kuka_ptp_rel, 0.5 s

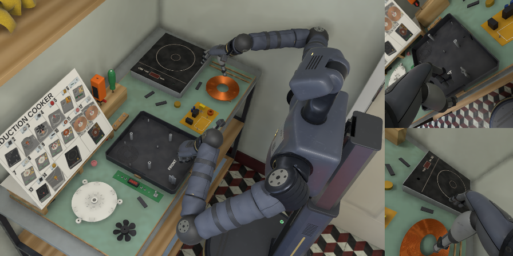R joints -21 81 16 124 49 -68 57, 449 -429 964, 0 0 -100, 94 -34 0, 96, tips 15 -12 123, 21 106 124, 4 106 125, -13 107 122, -28 104 102. L joints 48 26 -70 126 31 -102 69, 396 29 900, -17 3 -99, -97 19 17, 26, tips 15 -26 124, 24 -68 125, 6 -67 125, -10 -40 66, -21 -39 59. Torso joints 713. Base. Camera 222 911 2253, 13 -60 -79, -95 -31 8

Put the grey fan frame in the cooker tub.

L: PTP_REL {A1 -1.07, A2 0.45, A3 -0.92, A4 -0.95, A5 -1.47, A6 1.81, A7 -0.26}
L: GRIP(25.6)
